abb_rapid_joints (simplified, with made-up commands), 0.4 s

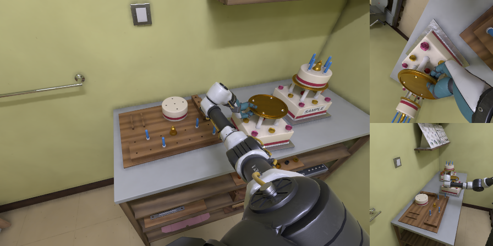R joints 29 38 53 -18 -91 -91, 331 -726 189, -38 -92 -4, -3 5 -100, 0, tips 17 43 121, 23 59 125, 7 59 124, -10 43 56, -22 42 51. Torso joints 451. Base. Head -41 44. Camera 53 -60 717, 54 -47 -70, -66 -76 0
MoveAbsJ [28.8,38.5,52.5,-18.0,-90.6,-90.6], v10, fine, tool0;
g_MoveTo 0.4;
Set_thumb [16.9,43.4,120.8];
Set_index [23.4,59.1,124.8];
Set_middle [7.1,58.5,124.4];
Set_ring [-9.7,43.1,55.8];
Set_little [-22.0,42.1,51.2];
Set_torso [450.8];
Set_base [0.0,0.0,0.0];
Set_head [-41.0,43.9];

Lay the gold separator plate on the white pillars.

MoveAbsJ [28.7,38.4,52.4,-18.1,-90.5,-90.5], v10, fine, tool0;
g_MoveTo 7.6;
Set_thumb [17.0,39.0,121.4];
Set_index [23.3,64.3,124.9];
Set_middle [7.7,63.6,124.5];
Set_ring [-9.8,43.3,55.7];
Set_little [-21.3,41.3,52.0];
Set_base [-0.1,-0.1,0.0];
Set_head [-40.9,43.9];
